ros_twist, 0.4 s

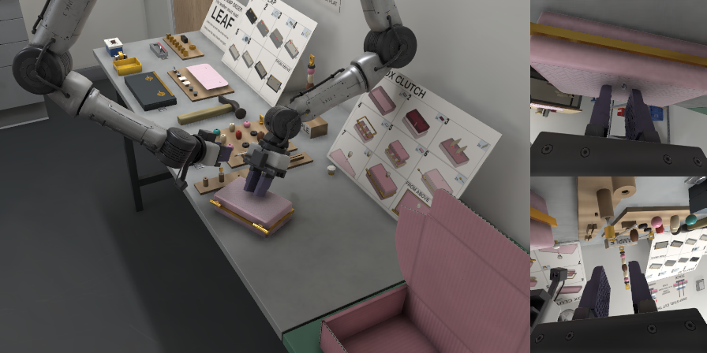R 61 -84 100, -36 79 -50, -91 -41 -1, 26. L 208 -60 70, 22 -53 -82, 92 39 -1, 20. Base. Camera 1148 -534 871, -72 38 -59, 47 89 1

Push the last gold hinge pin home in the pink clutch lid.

right_twist: {linear: {x: 0.001, y: -0.001, z: -0.066}, angular: {x: 0.00, y: 0.00, z: 0.00}}
right_gripper: {position: 0.026}
left_twist: {linear: {x: 0.000, y: 0.000, z: 0.000}, angular: {x: 0.00, y: 0.00, z: 0.00}}
left_gripper: {position: 0.020}
cmd_vel: {linear: {x: 0.000, y: 0.000}, angular: {z: 0.000}}
